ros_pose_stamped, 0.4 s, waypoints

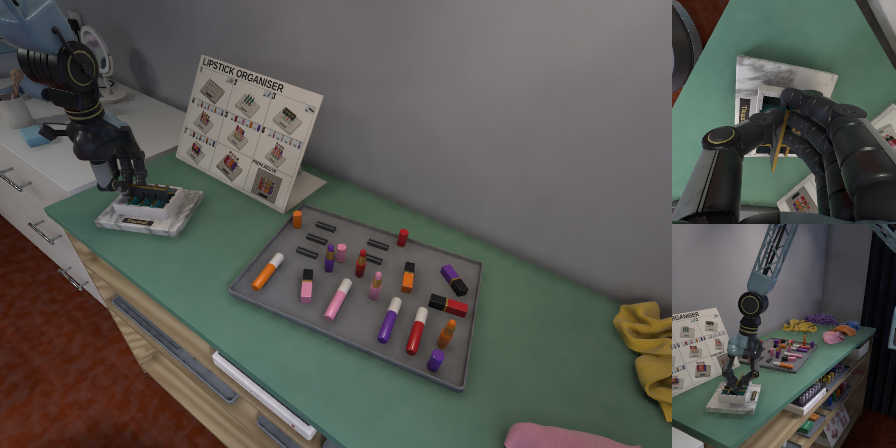R 626 283 89, 16 8 -98, 86 49 18, 0, tips 0 -12 175, 30 5 176, 0 11 178, -30 8 178. Camera 224 -422 581, 70 30 -65, 45 -89 8
pose: {position: {x: 0.6260, y: 0.2828, z: 0.0889}, orientation: {x: 0.501, y: 0.861, z: 0.074, w: 0.049}}
gripper: {position: 0.0000}
thumb: {thumb_x: 0.0000, thumb_y: -0.0115, thumb_z: 0.1750}
index: {index_x: 0.0303, index_y: 0.0048, index_z: 0.1761}
middle: {middle_x: 0.0000, middle_y: 0.0108, middle_z: 0.1784}
ring: {ring_x: -0.0303, ring_y: 0.0077, ring_z: 0.1779}

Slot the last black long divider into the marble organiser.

pose: {position: {x: 0.6258, y: 0.2830, z: 0.0814}, orientation: {x: 0.501, y: 0.861, z: 0.074, w: 0.050}}
thumb: {thumb_x: 0.0000, thumb_y: -0.0044, thumb_z: 0.1714}
index: {index_x: 0.0303, index_y: 0.0047, index_z: 0.1762}
middle: {middle_x: 0.0000, middle_y: 0.0001, middle_z: 0.1737}
ring: {ring_x: -0.0303, ring_y: 0.0061, ring_z: 0.1771}
